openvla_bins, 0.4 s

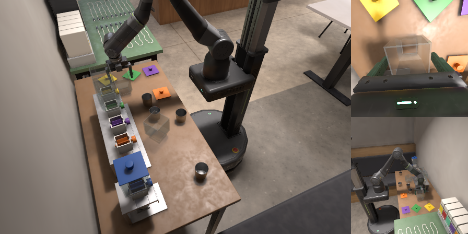R -308 -221 1253, 2 65 76, 93 -29 22, 108. Base. Camera 912, -1 -65 -76

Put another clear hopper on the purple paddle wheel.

128 128 128 128 128 128 178 128 128 128
